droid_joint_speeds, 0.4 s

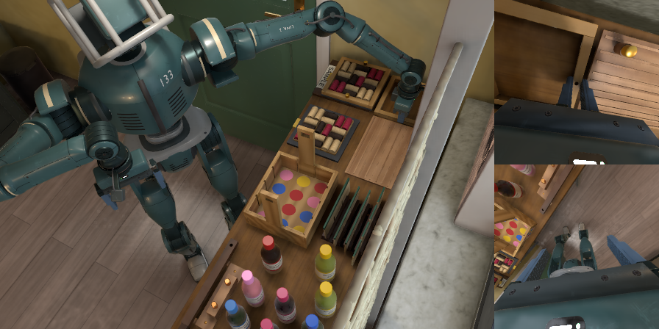R joints 115 39 -86 119 -63 97 -97, 333 -115 352, 0 0 -100, 0 -100 0, 110. L joints 81 87 -124 53 117 -57 -6, 255 727 24, -2 1 -100, 59 -81 -2, 15. Torso joints 489. Base. Camera 968 6 1221, -55 13 -82, 42 90 -13

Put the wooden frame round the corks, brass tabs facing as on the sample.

[0.00, 0.00, 0.00, 0.00, 0.00, 0.00, 0.00, 0.00, 0.05, 0.04, 0.04, 0.03, -0.08, -0.05, 0.03, 0.94, 0.000, 0.000, 0.000, 0.000]
